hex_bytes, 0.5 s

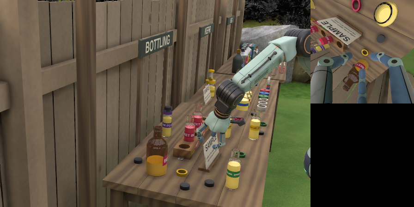R 238 549 1328, -13 88 46, -47 35 -81, 50, tips 0 -36 147, 27 16 147, -27 16 147. Base. Camera 743, 1 30 96, 100 -4 0

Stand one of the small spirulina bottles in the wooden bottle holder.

A496D96C25DCAF5AD0B2380084380280D8018047F8804803800800800
